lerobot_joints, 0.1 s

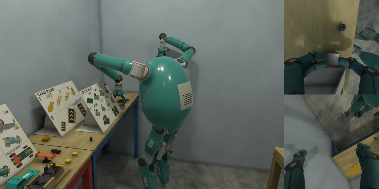R joints -53 108 98 107 -61 113 123, 294 -414 380, 0 1 -100, 0 100 1, 126, tips 0 -75 146, 12 74 147, -12 74 147. L joints 109 50 -112 122 -96 55 -60, 356 114 34, 1 1 -100, -89 -45 -1, 25, tips 0 23 130, 12 -19 131, -12 -19 131. Torso joints 466. Base. Camera -854 1237 568, 62 -74 -26, -76 -65 2
{"right_j1.pos": -52.6, "right_j2.pos": 108.2, "right_j3.pos": 98.0, "right_j4.pos": 107.3, "right_j5.pos": -61.2, "right_j6.pos": 113.1, "right_j7.pos": 123.3, "right_grip.pos": 100, "right_thumb_x.pos": 0.0, "right_thumb_y.pos": -74.9, "right_thumb_z.pos": 145.6, "right_index_x.pos": 11.5, "right_index_y.pos": 73.6, "right_index_z.pos": 146.7, "right_middle_x.pos": -11.5, "right_middle_y.pos": 73.6, "right_middle_z.pos": 146.7, "left_j1.pos": 108.9, "left_j2.pos": 49.6, "left_j3.pos": -112.4, "left_j4.pos": 122.0, "left_j5.pos": -96.2, "left_j6.pos": 54.6, "left_j7.pos": -59.8, "left_grip.pos": 20, "left_thumb_x.pos": 0.0, "left_thumb_y.pos": 23.0, "left_thumb_z.pos": 130.0, "left_index_x.pos": 11.5, "left_index_y.pos": -19.0, "left_index_z.pos": 131.0, "left_middle_x.pos": -11.5, "left_middle_y.pos": -19.0, "left_middle_z.pos": 131.0, "t1.pos": 466.5, "forward.pos": 0.0, "left.pos": 0.0, "turn_left.pos": 0.0}

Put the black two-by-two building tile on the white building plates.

{"right_j1.pos": -52.6, "right_j2.pos": 108.2, "right_j3.pos": 97.9, "right_j4.pos": 107.3, "right_j5.pos": -61.2, "right_j6.pos": 113.1, "right_j7.pos": 123.3, "right_grip.pos": 100, "right_thumb_x.pos": 0.0, "right_thumb_y.pos": -74.9, "right_thumb_z.pos": 145.6, "right_index_x.pos": 11.5, "right_index_y.pos": 73.6, "right_index_z.pos": 146.8, "right_middle_x.pos": -11.5, "right_middle_y.pos": 73.6, "right_middle_z.pos": 146.8, "left_j1.pos": 108.9, "left_j2.pos": 49.4, "left_j3.pos": -112.3, "left_j4.pos": 121.7, "left_j5.pos": -96.1, "left_j6.pos": 54.7, "left_j7.pos": -59.9, "left_grip.pos": 8, "left_thumb_x.pos": 0.0, "left_thumb_y.pos": 17.1, "left_thumb_z.pos": 127.5, "left_index_x.pos": 11.5, "left_index_y.pos": -14.2, "left_index_z.pos": 129.3, "left_middle_x.pos": -11.5, "left_middle_y.pos": -14.3, "left_middle_z.pos": 129.1, "t1.pos": 466.5, "forward.pos": -0.1, "left.pos": -0.1, "turn_left.pos": 0.0}
